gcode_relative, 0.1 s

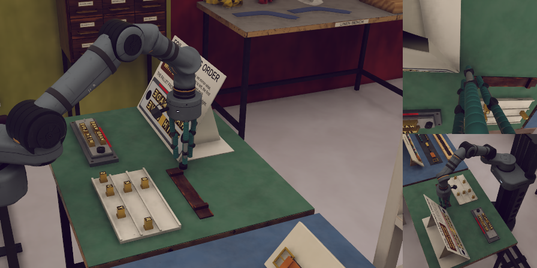R 618 77 32, 0 0 -100, 73 -69 0, 34. Base. Camera 80 -1230 853, 37 81 -47, 91 -40 2

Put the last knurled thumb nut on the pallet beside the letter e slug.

G91 G1 X0.0 Y0.0 Z-7.0
